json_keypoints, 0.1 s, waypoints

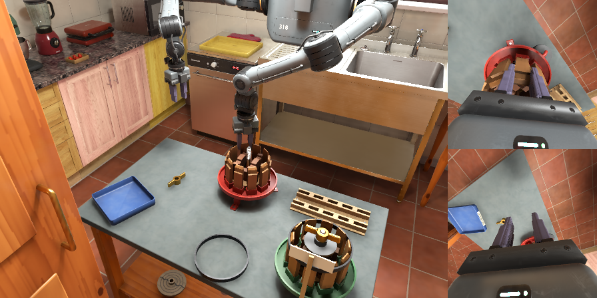R 334 -416 1101, 0 0 -100, -95 30 0, 40. L 348 -98 969, 0 0 -100, -60 80 0, 33. Base. Camera 1360 367 1731, -72 -40 -58, -48 87 0
{"right": {"points": [334.3, -416.6, 1221.5, 362.9, -425.3, 1101.5, 306.1, -407.6, 1101.4]}, "left": {"points": [348.7, -97.4, 1089.4, 332.7, -76.7, 969.4, 364.2, -118.8, 969.4]}, "base": [0.0, 0.0, 0.000]}

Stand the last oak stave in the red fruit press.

{"right": {"points": [335.0, -417.0, 1222.0, 362.7, -426.0, 1101.9, 306.1, -407.7, 1102.2]}, "left": {"points": [349.1, -97.6, 1086.4, 342.5, -90.1, 966.3, 354.9, -106.4, 966.4]}, "base": [-0.4, -0.1, 0.000]}
